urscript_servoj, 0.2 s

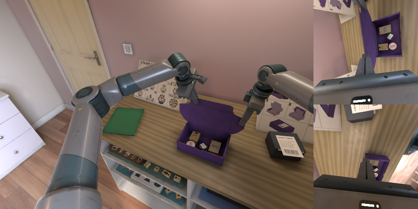R joints 92 5 -91 48 -80 84 -44, 774 1 169, -1 17 -98, -100 6 2, 2. L joints 93 40 -83 88 81 -75 -47, 775 221 245, 41 -19 -90, -90 6 -42, 2. Torso joints 751. Base. Camera 128 67 755, 68 39 -62, 43 -90 -10
servoj([1.6073, 0.0953, -1.5857, 0.8333, -1.4021, 1.4732, -0.7738]) # right
rq_move(252) # right
servoj([1.6166, 0.7051, -1.4443, 1.5380, 1.4122, -1.3003, -0.8213]) # left
rq_move(251) # left
set_torso([0.751])
set_base([0.000, 0.000, 0.0000])

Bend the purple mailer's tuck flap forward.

servoj([1.6080, 0.0909, -1.5832, 0.8182, -1.3958, 1.4827, -0.7822]) # right
rq_move(255) # right
servoj([1.5709, 0.8050, -1.4541, 1.7471, 1.1995, -1.1375, -0.6849]) # left
rq_move(254) # left
set_torso([0.750])
set_base([0.000, 0.000, -0.0002])
